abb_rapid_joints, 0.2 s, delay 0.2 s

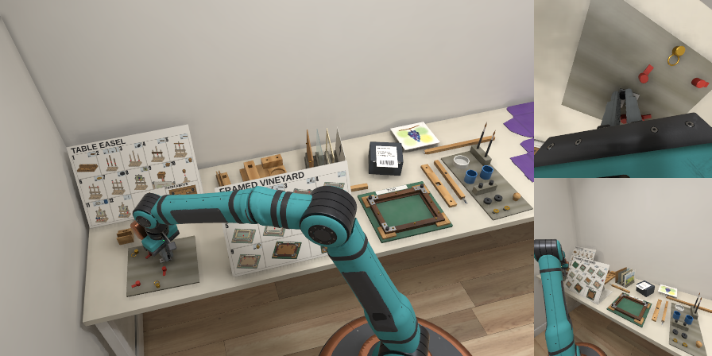R joints -60 21 89 0 70 19, 459 678 807, 0 0 -100, -65 76 0, 11. Base. Camera -475 451 2008, 70 -10 -70, -20 -98 -6
MoveAbsJ [-59.5,20.7,89.4,0.1,69.6,19.0], vmax, fine, tool0;
g_MoveTo 10.8;
Set_base [0.0,0.0,0.0];

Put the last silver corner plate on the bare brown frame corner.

MoveAbsJ [-59.0,19.5,87.5,0.1,72.8,18.5], vmax, fine, tool0;
g_MoveTo 0.0;
